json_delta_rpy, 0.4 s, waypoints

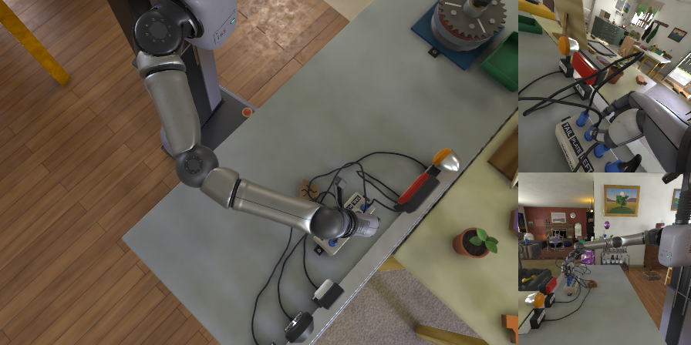R 650 -160 952, -10 39 -91, 97 26 0, 11, tips 13 23 104, 13 55 105, 5 37 63, -8 34 55. Base. Camera 525 -453 1937, -14 23 -96, 82 57 1

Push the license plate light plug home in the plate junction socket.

{"arm": {"position": {"x": -0.9, "y": -0.9, "z": -4.0}, "rotation": {"roll": 0.0, "pitch": 0.0, "yaw": -0.1}, "grip": 0.15, "thumb": {"thumb_x": 0.0, "thumb_y": -1.0, "thumb_z": 1.0}, "index": {"index_x": -0.2, "index_y": 0.5, "index_z": 0.1}, "middle": {"middle_x": -0.2, "middle_y": -0.7, "middle_z": -0.2}, "ring": {"ring_x": 0.2, "ring_y": 0.0, "ring_z": -0.8}}, "base": {"forward": -0.3, "left": 0.1, "turn_left": 0.0}}
